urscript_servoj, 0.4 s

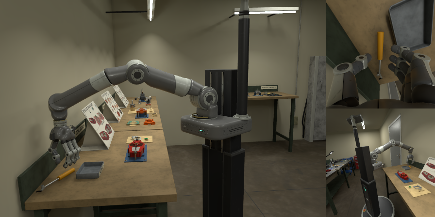R joints 16 62 -17 56 -141 -76 47, 728 -286 965, 1 2 -100, -53 85 1, 50, tips 0 -38 176, 30 35 178, 0 35 178, -30 35 178. Torso joints 844. Base. Camera 1044 966 1419, -59 -79 -17, -80 60 -3
servoj([0.2789, 1.0794, -0.2890, 0.9786, -2.4617, -1.3182, 0.8225])
rq_move(172)
set_thumb([0.000, -0.038, 0.176])
set_index([0.030, 0.035, 0.178])
set_middle([0.000, 0.035, 0.178])
set_ring([-0.030, 0.035, 0.178])
set_torso([0.844])
set_base([0.000, 0.000, 0.0000])

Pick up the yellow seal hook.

servoj([0.2603, 1.0927, -0.3126, 0.9620, -2.4607, -1.3318, 0.8147])
set_thumb([0.000, -0.037, 0.176])
